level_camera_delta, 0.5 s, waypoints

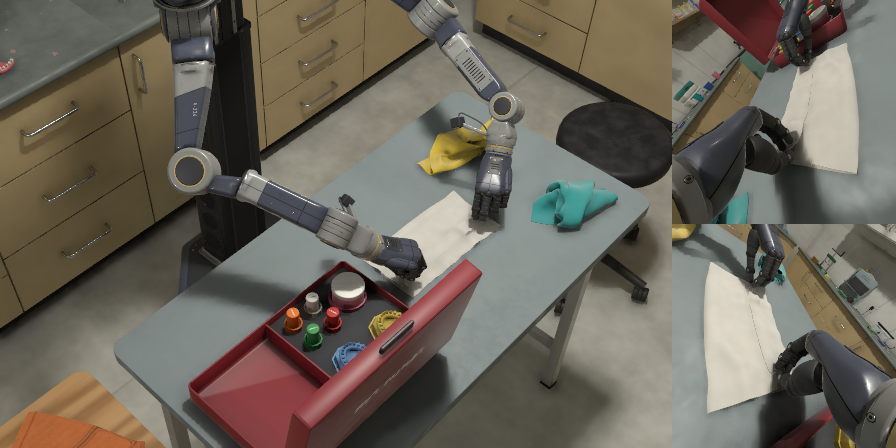R 149 1530 1240, 17 98 3, 98 -18 13, 0, tips 16 45 121, 23 56 124, 6 55 123, -10 40 59, -21 40 54. L 327 1529 1416, -4 99 -17, 24 17 96, 5, tips 15 -37 124, 24 -59 125, 6 -56 125, -10 -40 66, -21 -39 59. Base. Camera 2353, 0 74 67, 100 0 0

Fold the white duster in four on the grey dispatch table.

Rt500505498i500498499m500497499r499502497l500501497 L500500500500500500498t501500500i500500500m500506500r500500500l500500500 B500500500
